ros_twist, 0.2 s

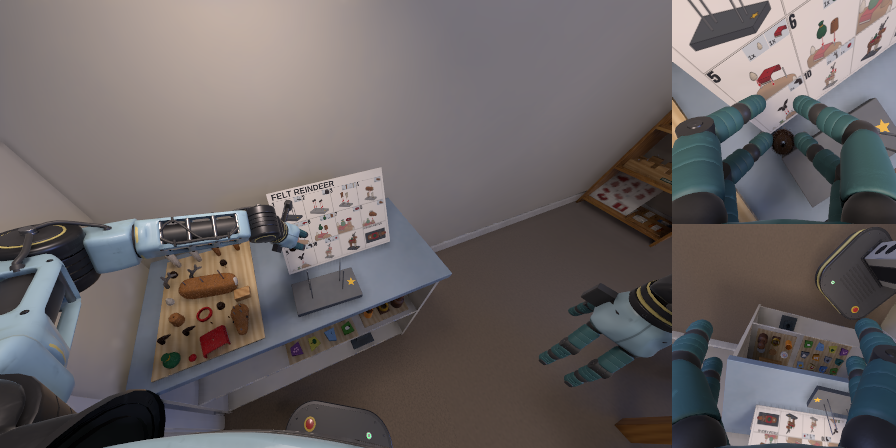R 303 -380 305, 0 1 -100, -71 71 1, 112, tips 19 -66 131, 19 66 131, -19 66 131, -19 -66 131. L 544 203 183, 51 -5 -86, -12 -99 -1, 21, tips 19 15 131, 19 -23 132, -19 -18 131, -19 17 131. Base. Camera 131 11 727, 67 10 -73, 14 -99 0

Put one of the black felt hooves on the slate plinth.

right_twist: {linear: {x: 0.000, y: -0.002, z: -0.001}, angular: {x: 0.00, y: 0.00, z: 0.00}}
right_gripper: {position: 0.112}
right_thumb: {thumb_x: 0.000, thumb_y: 0.000, thumb_z: 0.000}
right_index: {index_x: 0.000, index_y: 0.000, index_z: 0.000}
right_middle: {middle_x: 0.000, middle_y: 0.000, middle_z: 0.000}
right_ring: {ring_x: 0.000, ring_y: 0.000, ring_z: 0.000}
left_twist: {linear: {x: -0.028, y: -0.239, z: 0.007}, angular: {x: -0.02, y: 0.00, z: 0.07}}
left_gripper: {position: 0.017}
left_thumb: {thumb_x: 0.000, thumb_y: -0.016, thumb_z: -0.008}
left_index: {index_x: 0.000, index_y: -0.013, index_z: -0.007}
left_middle: {middle_x: 0.000, middle_y: 0.029, middle_z: -0.009}
left_ring: {ring_x: 0.000, ring_y: -0.031, ring_z: -0.009}
cmd_vel: {linear: {x: 0.000, y: 0.000}, angular: {z: 0.00}}
